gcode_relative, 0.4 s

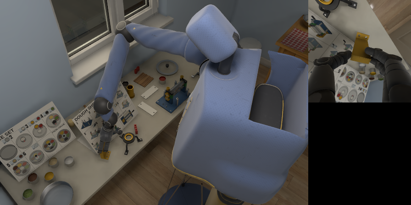R 606 40 179, 26 8 -96, -37 93 -2, 41, tips 0 -33 176, 15 23 176, -15 39 179. Base. Camera 46 692 1523, 23 -60 -77, -93 -36 0

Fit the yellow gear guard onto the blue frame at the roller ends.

G91 G1 X-25.0 Y-64.3 Z27.7 A4.8 B0.3 C-14.8 S26.3
M100 (thumb) 0.0 2.2 -0.7
M100 (index) 0.0 -1.2 -0.4
